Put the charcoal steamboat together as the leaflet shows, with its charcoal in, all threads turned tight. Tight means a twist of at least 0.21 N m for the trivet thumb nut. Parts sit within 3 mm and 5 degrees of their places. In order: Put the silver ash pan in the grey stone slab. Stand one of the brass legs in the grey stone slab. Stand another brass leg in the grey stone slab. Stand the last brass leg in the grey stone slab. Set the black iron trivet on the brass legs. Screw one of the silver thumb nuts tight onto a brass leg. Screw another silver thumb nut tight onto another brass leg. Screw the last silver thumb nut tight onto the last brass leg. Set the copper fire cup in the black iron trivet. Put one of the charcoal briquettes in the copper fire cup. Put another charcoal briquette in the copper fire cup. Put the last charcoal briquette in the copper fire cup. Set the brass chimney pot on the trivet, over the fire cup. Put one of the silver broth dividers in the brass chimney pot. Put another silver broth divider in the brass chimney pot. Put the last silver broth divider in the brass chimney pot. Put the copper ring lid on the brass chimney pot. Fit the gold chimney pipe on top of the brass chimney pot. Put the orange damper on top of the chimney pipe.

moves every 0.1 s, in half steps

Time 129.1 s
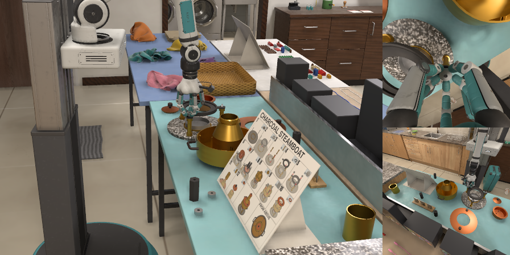C523 R501682716500600500401500489026t500478647i520493647m512517647r488517647l480494647e478520708

R497498497500580500500i499500500m497496500r503496500l501500500
R497498499500600500500m497496500r500499500
R499500498499602498500m497495500
R501500497499602498500t500503499i494502498m497497498r503496498l508500497
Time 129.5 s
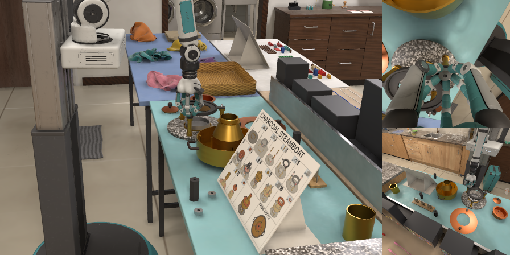C523 R501682717500600500414500551024t500477647i519493647m510514648r489516647l478495648e478520708

R499500498500604500500t500506497i490504495m495493494r506491495l513502494
R498498496500604500500t500509496i486505493m492489491r509487492l517503492
R498498496500604500500
R498498496500604500500m492490493
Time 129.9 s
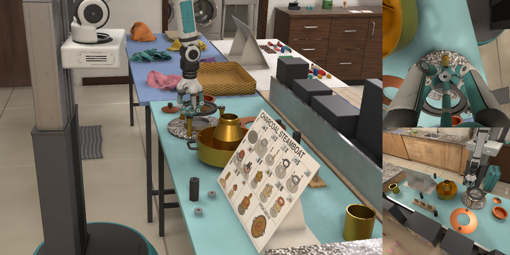C523 R501682717500600499473501596021t500479645i516495646m510513647r490515647l480496647e478520709

R498498494500604500500
R498498494498604501500
R498498494498606501500
R495498493500606500500
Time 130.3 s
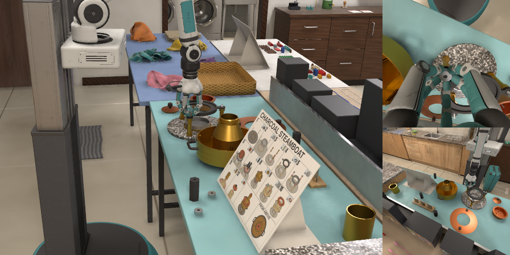C523 R502682717500600499547501588021t500480645i517495646m511514647r490516647l480497647e478520709

R495498493500608500500
R495498493500608500500
R493498494498610501500i487502493m491491493
R493498494498614501500
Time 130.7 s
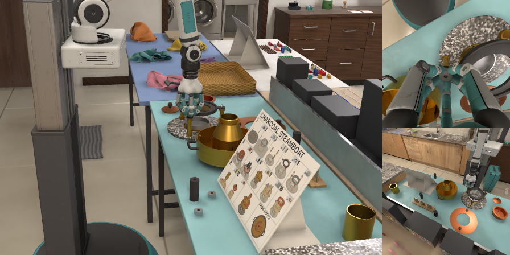C523 R502682717500600499596500528021t500480645i517495646m511514647r490516647l480497647e478520709

R493498494500614500500
R493498494500614500500
R491498495501614502500
R491498495501614502500t500505498i487503493m489491493l515500493
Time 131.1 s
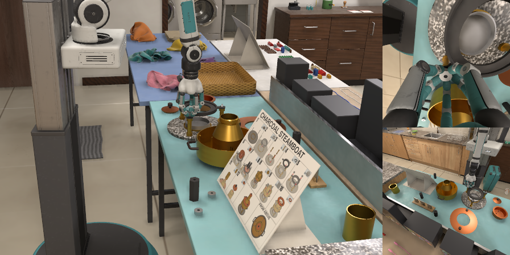C523 R502682717499600500585500448021t500480645i517495646m511514647r491515647l481497647e478520708

R491498495500614500500
R492498497498614501500
R492498497499612503500
R493498499500610500500
